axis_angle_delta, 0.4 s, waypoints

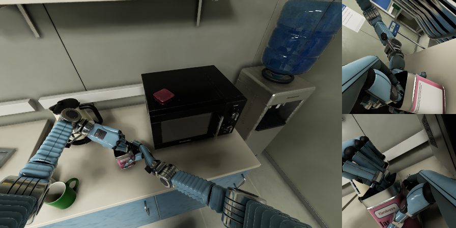R 452 224 52, -23 90 -37, 97 25 1, 76, tips 16 43 128, 24 134 128, 6 136 128, -11 136 123, -27 133 106. L 461 237 103, 31 -12 -94, 36 93 -1, 0, tips 19 -75 126, 18 -93 127, 7 -67 79, -9 -64 58, -22 -63 51. Camera 103 2 692, 71 1 -71, 2 -100 0

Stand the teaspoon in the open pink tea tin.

right position: 0.0 0.0 -0.1; rotation: -0.27 0.95 0.17 0.5; gripper: 6.2; thumb: 0.0 1.6 0.0; index: -0.1 -1.8 0.1; middle: 0.0 -1.0 0.0; ring: 0.1 -0.4 0.0; little: 0.0 0.0 0.0
left position: 0.3 -0.1 -1.1; rotation: 0.42 0.91 -0.01 3.4; gripper: 0.1; thumb: -0.2 -0.5 -0.2; index: 0.1 0.6 -0.2; middle: 0.1 0.1 -0.4; ring: 0.0 0.0 0.0; little: 0.1 0.0 0.0
